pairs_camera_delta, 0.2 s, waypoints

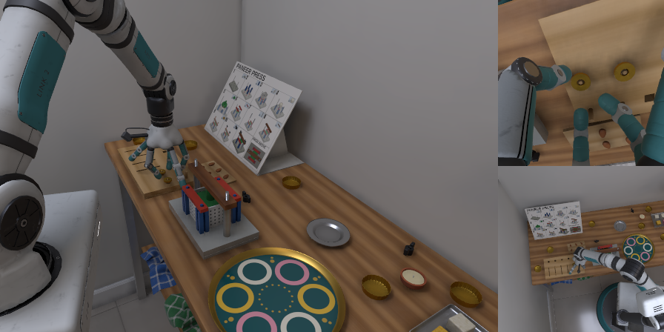R -242 13 1053, -3 87 49, 62 -37 69, 43, tips 0 -30 147, 113 -37 129, 17 23 147, -18 25 147, -113 -37 129. Base. Camera 1416, 3 -87 -49

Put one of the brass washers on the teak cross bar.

position x=+0 y=+12 z=+7 rotation rx=+0.0 ry=+0.4 rz=+0.0 grip=-9 thumb thumb_x=+0 thumb_y=+6 thumb_z=+0 index index_x=+0 index_y=+0 index_z=+0 middle middle_x=-3 middle_y=-4 middle_z=+0 ring ring_x=+3 ring_y=-4 ring_z=+0 little little_x=+0 little_y=+0 little_z=+0 | base forward=+0 left=+0 turn_left=+0.0
